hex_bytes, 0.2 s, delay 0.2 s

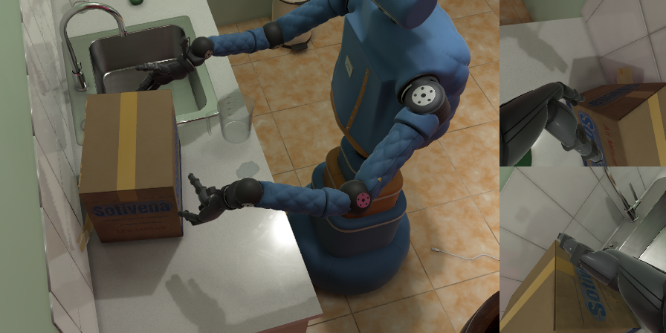R -299 1362 1183, -26 19 -95, -88 36 32, 23, tips 101 67 67, 29 106 123, 6 107 125, -18 107 121. L -170 1366 830, -67 28 69, 22 -80 55, 95, tips 17 9 123, 29 -102 125, 6 -103 125, -13 -40 67. Camera 1601, 0 83 56, 100 0 0

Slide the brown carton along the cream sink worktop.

800800800800800800C2C8008008008008008008008008008008008008D07E57E17C475999D020800800800800800800800800800800800800
